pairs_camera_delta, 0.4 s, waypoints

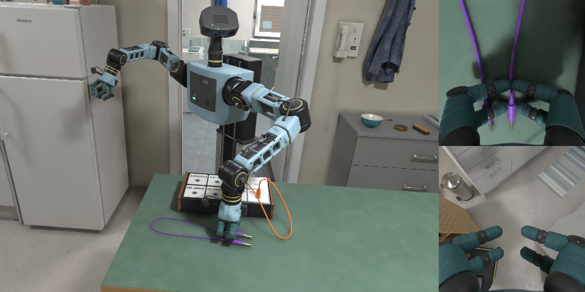R -571 -219 1550, -42 91 -2, -72 -31 62, 24, tips 19 -20 109, 19 20 109, -19 20 109, -19 -20 109. L 29 282 1033, -5 91 41, 26 -39 89, 0, tips 19 7 110, 19 -9 110, -19 -14 109, -19 14 109. Base. Camera 1534, 5 -91 -41

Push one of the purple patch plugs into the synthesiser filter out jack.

R: position x=+0 y=+0 z=-1 grip=+1 thumb thumb_x=+0 thumb_y=+0 thumb_z=+0 index index_x=+0 index_y=+0 index_z=+0 middle middle_x=+0 middle_y=+0 middle_z=+0 ring ring_x=+0 ring_y=+0 ring_z=+0 | L: position x=+1 y=-11 z=-5 rotation rx=-0.5 ry=-0.1 rz=+0.2 grip=-1 thumb thumb_x=+0 thumb_y=-13 thumb_z=-12 index index_x=+0 index_y=+19 index_z=-18 middle middle_x=+0 middle_y=+19 middle_z=-16 ring ring_x=+0 ring_y=-19 ring_z=-16
